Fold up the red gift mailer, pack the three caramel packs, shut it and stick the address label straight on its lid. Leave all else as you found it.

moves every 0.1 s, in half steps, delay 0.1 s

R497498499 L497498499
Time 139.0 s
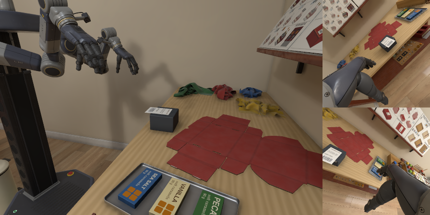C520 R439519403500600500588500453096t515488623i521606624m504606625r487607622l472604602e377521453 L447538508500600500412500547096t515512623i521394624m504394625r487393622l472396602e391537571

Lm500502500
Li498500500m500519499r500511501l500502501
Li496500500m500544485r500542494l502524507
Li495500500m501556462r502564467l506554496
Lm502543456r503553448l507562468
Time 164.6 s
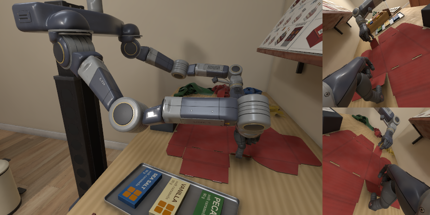C520 R563581378508599514542484589031t516515607i516579608m506544574r490540566l478539560e478545362 L584582446498599485515516598031t516485607i516421608m506457575r490460566l479461560e525535514

R500498507 L496498493
R490514478503498501500 L505510520498500501500
R485528462508500498500t501499500 L509528539489500502500
R484536461510500494500t500498501 L508538542487500501500t500502501
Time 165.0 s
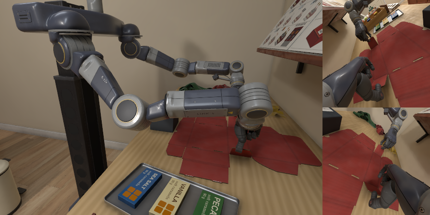C520 R563581378504599509542490590027t517519606i516579608m506544574r490540566l478539560e479544362 L584581446498600491516510598028t516481606i516421608m506457575r490460566l479461560e526534514

R489544477512500493500t499497501 L503542526488500503500t500503501
R495544499512500493500 L498542504488500503500
R502528520 L492528482
R508504530502500499500 L488506472
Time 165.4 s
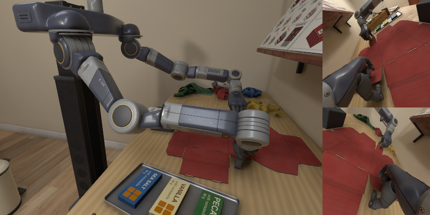C520 R562590374509598518542480589030t516516607i516579608m506544574r490540566l478539560e477547362 L585590451497598481516520597030t516484607i516421608m506457575r490460566l479461560e524538513

R507480528 L489480474
R504464523 L490464478e504488502
R503458526 L489458477e506486503
R506462534 L486460469e506490494
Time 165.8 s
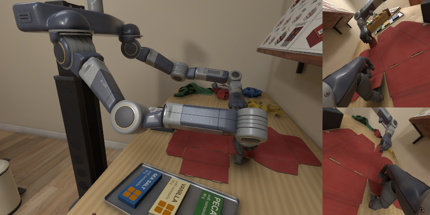C520 R564587379509598519541479589030t516516607i516579608m506544574r490540566l478539560e477548364 L584588445497598480516520597030t516484607i516421608m506457575r490460566l479461560e524538513

R512472544 L484470456e505492485
R514482552 L481482448
R515498554 L481498448
R514514552 L481512451
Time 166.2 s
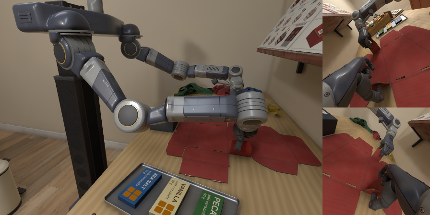C520 R566581388509598519541479589030t516516607i516579608m506544574r490540566l478539560e479548366 L581581436497598480516520597031t516485607i516421608m506457575r490460566l479461560e525537511

R511528542 L483528459
R507536535 L487536466
R504540523 L490540478
R503536512e504500507 L495536487
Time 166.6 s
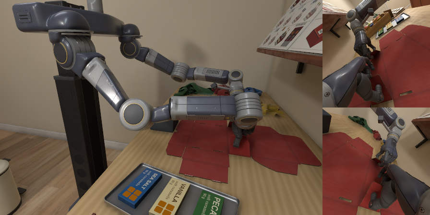C520 R569586398509598519541479589030t516516607i516579608m506544574r490540566l478539560e481549371 L578586426497598480516520597031t516484607i516421608m506456575r490460566l479461560e524539505

R500520507t500499501 L494520494t500501501
R499500505 L493500495
R496478500 L496478500
R494456494i499504500 L500456507i500497500
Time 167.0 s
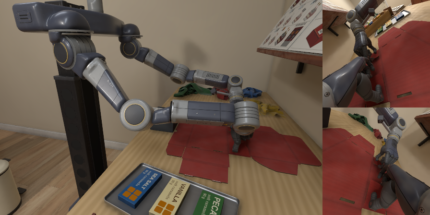C520 R570591399509598519542479588029t516516607i516576608m506544574r490540566l478539560e481549371 L577591425497598480515521597030t515484607i516423608m506456575r490460566l479461560e524541503

R493438483 L502438520
R489428474i500501500 L504430528500500500500i500499500e512470525
R489424474t500500499i500499500 L506424526t500500499
R491428480 L504428523i500501500
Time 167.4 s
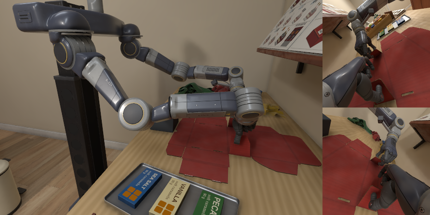C520 R569579396510598519541479589032t516515608i516580608m506544574r490540566l478539560e481547368 L578579428497598480516521597032t516485608i516421608m506456575r490460566l479461560e525537508

R493454488 L501454513
hold
hold
hold
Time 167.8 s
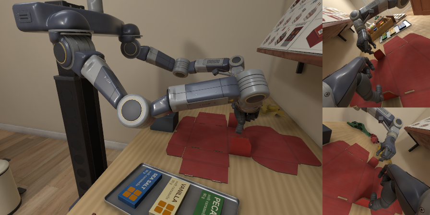C520 R567569393509598519542479588031t516515607i516579608m506544574r490540566l478539560e481544366 L579569431497598480516521597031t516485607i516422608m506456575r490460566l479461560e527533511

R498498501
hold
hold
R460498475500498500500 L482496545500504500500
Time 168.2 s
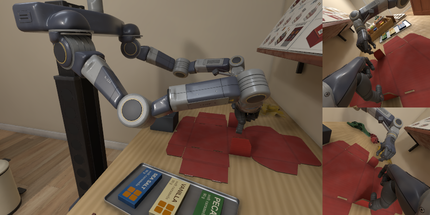C520 R568569393509598519541479589031t516515607i516579608m506544574r490540566l478539560e482544366 L579569431496598480516521597031t516485607i516422608m506456575r490460566l479461560e527533511

R421496449500494500500 L465496587500506500500
R406494441500494500500e439532464 L458494603500506500500e469522583
R406494441500492500500 L458494603500508500500e467516575
R409498439500492500500 L463496603500508500500e465516567
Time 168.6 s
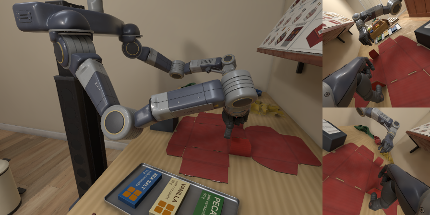C520 R552568382509598519538479590031t516515607i516579608m506544574r490540566l478539560e472550360 L573568449496598480520521596031t516485607i516422608m506456575r490460566l479461560e522537524

R412504440501492502500 L464502602500508500500e463518559
R415518438501494502500 L468516600501508502500e462518550
R424534438501494502500 L476536595501506502500e463518540
R449560444 L491562577501504502500e471520522
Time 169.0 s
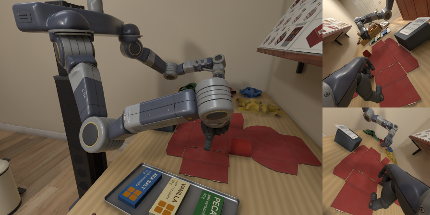C520 R533571369508598520534479592031t516515607i516579608m506544574r490540566l478539560e459556355 L565571471495598480525521595031t516485607i516422608m506456575r490460566l479461560e513542538

R473578453 L504576555e483518503
R487554473 L505552529
L501516509
hold
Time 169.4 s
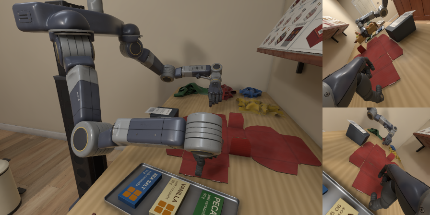C520 R528583360507598520533478592031t516515607i516579608m506544574r490540566l478539560e453559355 L566583481494598480526521594031t516485607i516422608m506456575r490460566l479461560e508546541

R498498501
hold
R500504500 L500504500
R500528500497500499500 L500530500
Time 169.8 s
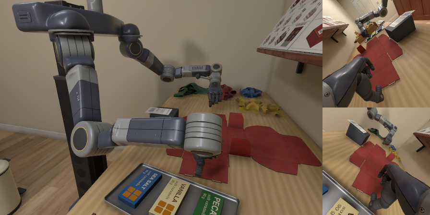C520 R528583360507598520533479592031t516515607i516579608m506544574r490540566l478539560e453559355 L566583481494598480526521594031t516485607i516422608m506456575r490460566l479461560e508546541

R499554503 L499554498499500498500
R499548503 L498548497
R500526504 L496526498
R501520509 L496510493
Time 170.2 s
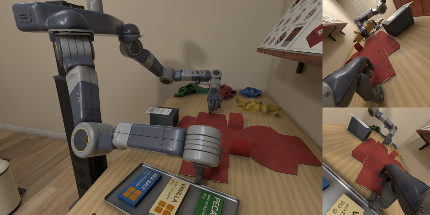C520 R528591361508598518533480592031t516515607i516579608m506544574r490540566l478539560e452561357 L566592481495598480526521594031t516485607i516422608m506456575r490460566l479461560e507549538

R503520512 L496504486
R504518514t500501500 L497502483
R502516515 L496502486
R500504507512500497500t501500500 L496496493492500502500
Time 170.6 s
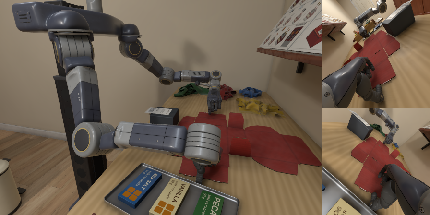C520 R529593363507598517533482593030t515516607i516579608m506544574r490540566l478539560e453562358 L565593479495598480526520594031t516485607i516422608m506456575r490460566l479461560e507550538

R497496502519500493500 L496492498484502505500
R497492502519500493500t501500500 L497488499484500505500
R496488500516500495500 L497484499486500504500t500499500
R497480502511500496500 L496478500490500503500e505492504
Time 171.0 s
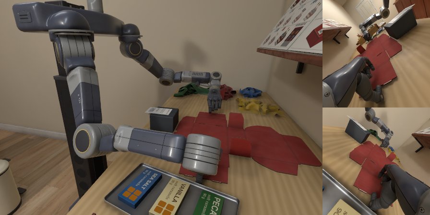C520 R529591364510596527532471590030t516516607i516579608m506544574r490540566l478539560e453562358 L565591478493595471526530592031t516485607i516422608m506456575r490460566l479461560e506551537

R498474501 L496474498494500501500
R500468507502500499500 L497468495
R502464511 L495466491
R503464517 L491464484502500499500
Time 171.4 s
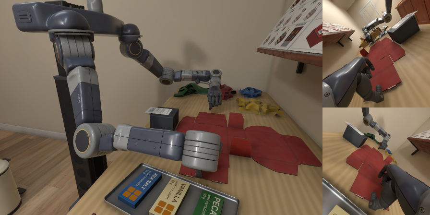C520 R529585365512594531532467589030t516516607i516579608m506544574r490540566l478539560e453562358 L565585477492594467525534591031t516485607i516422608m506456575r490460566l479461560e506550538

R504466523497500502500 L490464478504500500500
R507470528495500503500 L489468474506500499500
R507474533492500502500 L489474469508500498500
R508478534492500502500 L487480466508500498500
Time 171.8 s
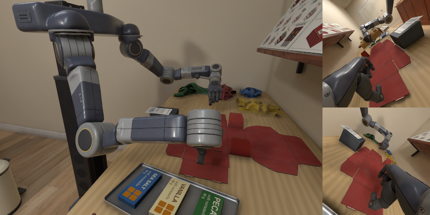C520 R531578370511595528532470590030t516516607i516579608m506544574r490540566l478539560e454561359 L563578472492595471526530592031t516485607i516422608m506456575r490460566l479461560e507549538

R509484536492500502500 L486484464508500498500e511490496
R509488536492500502500 L486488464508500498500
R509492536492500502500e510494501 L486492464508500498500
R508500534490500503500e510494501 L488500468510500497500
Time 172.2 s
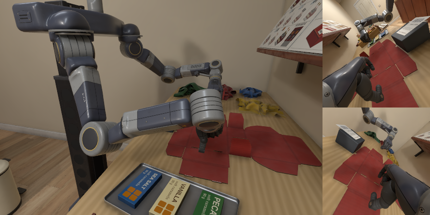C520 R533575378508597522533477592030t516516607i516579608m506544574r490540566l478539560e457561360 L560575464494597477526523594031t516485607i516422608m506456575r490460566l479461560e509547537

R508506530489500504500e511496503 L487504470511500496500
R507504528490500503500 L488504472511500496500
R506500522492500502500 L491500477508500498500
R502498515494500501500 L492498486503500498500
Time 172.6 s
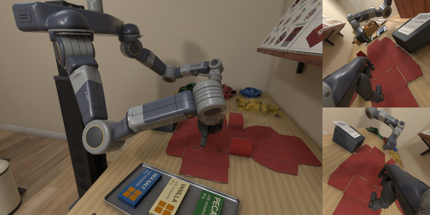C520 R535576384505599514533485593030t516516607i516579608m506544574r490540566l478539560e458561361 L558576458496599486527515595031t516485607i516422608m506456575r490460566l479461560e511546535

R499498503 L497500499502500499500
R490500476497500502500 L506500526504500500500
R482496453494500501500 L514496548506500499500
R482470453 L515470549
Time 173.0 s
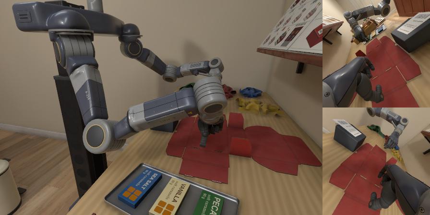C520 R535576381504599510533489594030t516516607i516579608m506544574r490540566l478539560e459560360 L559576461497599489527511596031t516485607i516422608m506456575r490460566l479461560e512545535

R485448462 L509448539502500499500e508470518
R490460478 L503460521e510474513
R496486493 L499486505
hold
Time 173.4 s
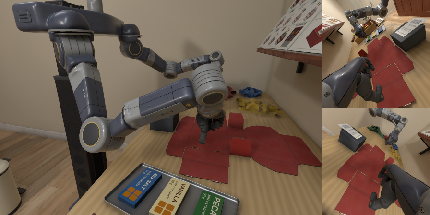C520 R532569374504599509533490594030t516516607i516579608m506544574r490540566l478539560e459557356 L561568468498599490527510596031t516485607i516422608m506456575r490460566l479461560e513540539

hold
R483510454508500498500 L513510546489500502500
R470524413518500494500e468494472 L526526584481500504500
R474558427516500495500e464498477 L520560570486500504500
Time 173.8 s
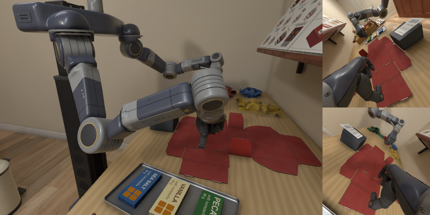C520 R530570367505599514533485593030t516516607i516579608m506544574r490540566l478539560e458557355 L564570474497599485526515595031t516485607i516422608m506456575r490460566l479461560e511541540

R487584461e474510499 L507582533495500503500
R495560487502500499500 L502560511498500501500
R496520498
L498500501
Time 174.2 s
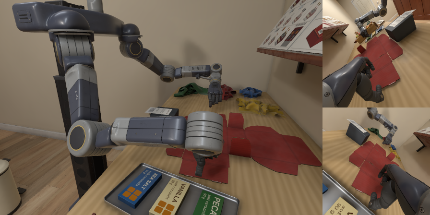C520 R528583360507598519533479592030t516516607i516579608m506544574r490540566l478539560e452558353 L566583481495598480526521594031t516485607i516422608m506456575r490460566l479461560e508546540

hold
R498498501
hold
R500498500
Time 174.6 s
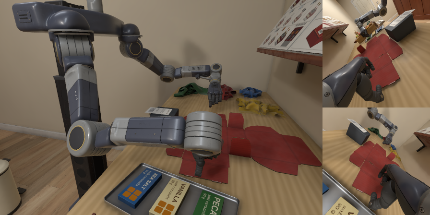C520 R528583360507598519533480592030t516516607i516579608m506544574r490540566l478539560e452558353 L566583481495598480526520594031t516485607i516422608m506456575r490460566l479461560e508546540

R501496502
hold
R498498501
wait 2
R497532499 L498528501
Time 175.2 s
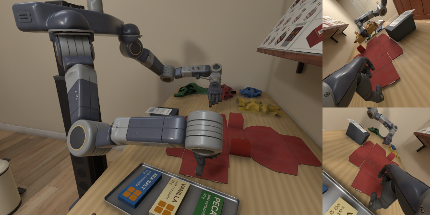C520 R528583360507598519533480592030t516516607i516579608m506544574r490540566l478539560e452558353 L566583481495598480526520594031t516485607i516422608m506456575r490460566l479461560e508546540

R496560500 L498554501
R498550504 L496546498
R500526504 L495526496
R499522510 L496512493500500500500
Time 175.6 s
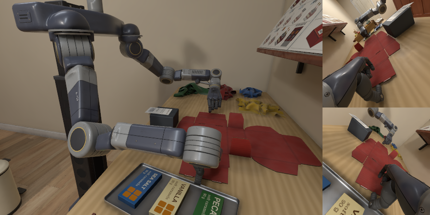C520 R528591360507598519533480592030t517516607i516579608m506544574r490540566l478539560e451560355 L565591481495598480526521594031t516485607i516422608m506456575r490460566l479461560e507549539

R501522513504498500500t499500500 L497504488
R503520517 L498500485
R503518517 L496500486498500501500
R501512509514500496500 L496496493492500502500
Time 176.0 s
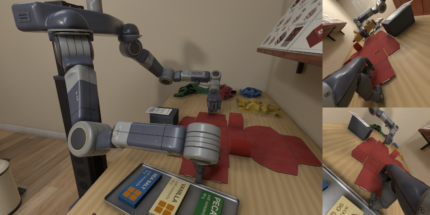C520 R529591362507598516532482593031t515515607i516579608m506544574r490540566l478539560e452560356 L565593479495598480526521594031t516484607i516422608m506456575r490460566l479461560e507550537

R497494499519500493500 L496492498486500504500
R497492499519500493500 L497488499484500505500
R497488499516500495500 L497484499486500504500e505494501
R496480500512500497500 L497478499490500503500
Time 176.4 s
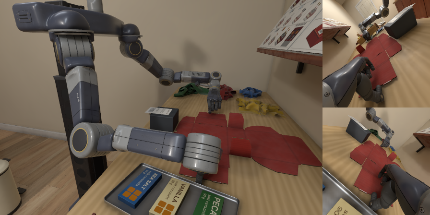C520 R529592363510596526532472591030t515516607i516579608m506544574r490540566l478539560e452561357 L565592478493596472525529592031t516485607i516422608m506456575r490460566l479461560e506551537

R497474502 L497474499494500501500
R500468507503500498500 L495470496
R502464511 L495464491
R503464517498500501500 L493464483
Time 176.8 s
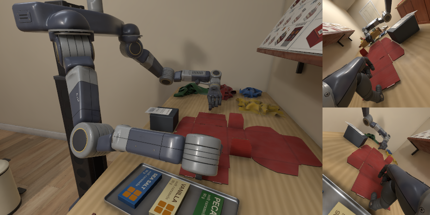C520 R529586364512594532531466589030t515516607i516579608m506544574r490540566l478539560e452561356 L564586477491594467525534591031t516485607i516422608m506456575r490460566l479461560e506550538

R506464522496500500500 L490466478504500500500
R507468528494500501500e506494494 L489470474506500499500
R507474533492500502500 L489474469508500498500
R508480534492500502500 L487478466508500498500
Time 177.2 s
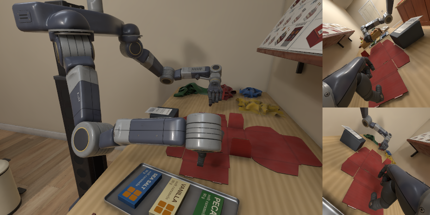C520 R531579369511595529531469590030t515516607i516579608m506544574r490540566l478539560e453560356 L563579472492595470525531592031t516485607i516422608m506456575r490460566l479461560e507549538

R509484536493500504500 L486482464508500498500
R509488536493500504500 L486488464508500498500e513490495
R509492536490500503500 L487494466510500497500
R508500534489500502500 L486500469510500497500
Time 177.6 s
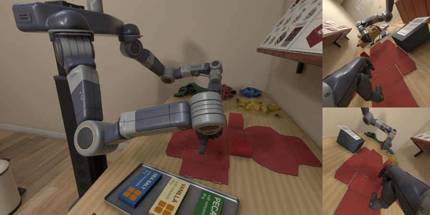C520 R533575376508597523532475591030t515516607i516579608m506544574r490540566l478539560e455560357 L560575465493597476526525593031t516485607i516422608m506456575r490460566l479461560e509547537

R506504531488500503500 L487504470511500496500
R506504526490500503500 L489504474511500496500
R506500522492500502500 L491500477508500498500
R502500515 L494498485
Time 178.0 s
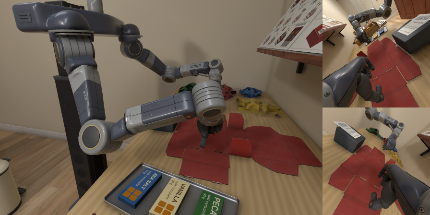C520 R535576383506599515533484593030t515516607i516579608m506544574r490540566l478539560e458560358 L558576458496599485526516595031t516485607i516422608m506456575r490460566l479461560e511546535

R499498503498500501500 L497498499502500499500
R491500477497500502500 L505500525503500498500
R483496454494500501500 L514496548506500499500
R481470451 L513470550e505474520
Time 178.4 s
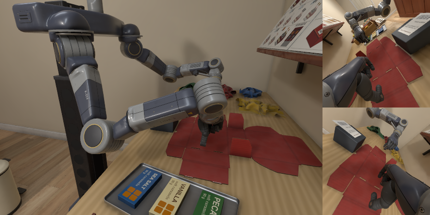C520 R535576382504599512533488594030t515516607i516579608m506544574r490540566l478539560e458559358 L558576459497599488527513596031t516485607i516422608m506456575r490460566l479461560e512545535

R484448461498500501500 L509448539502500499500
R490462478 L504462523
R497486495
L500498500
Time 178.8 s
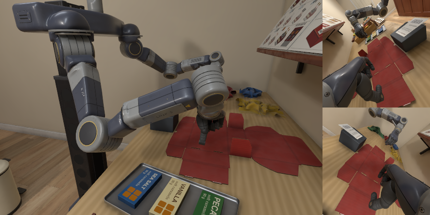C520 R532569374504599510533490594030t515516607i516579608m506544574r490540566l478539560e458555354 L561569467497599490526511596031t516485607i516422608m506456575r490460566l479461560e513540539

hold
L497498499
hold
R496500500
hold
